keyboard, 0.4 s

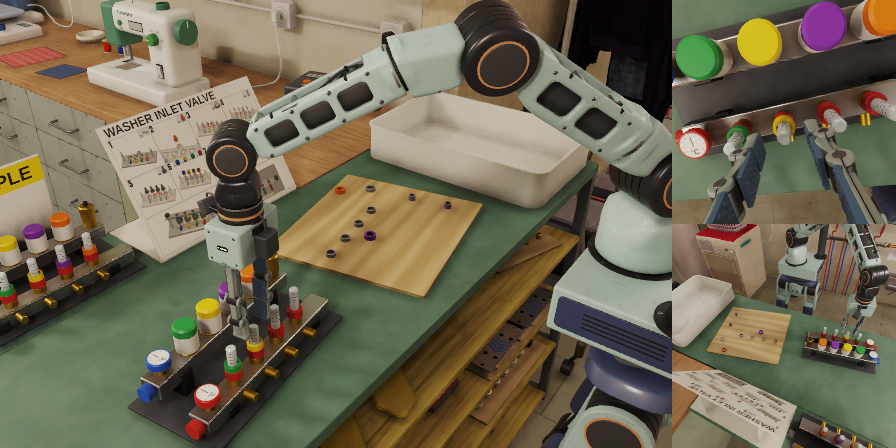R -137 633 772, 0 100 0, 48 0 88, 43. Base. Camera 765, -1 52 86, 100 1 0

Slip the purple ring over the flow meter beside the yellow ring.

> d27 r26 w56
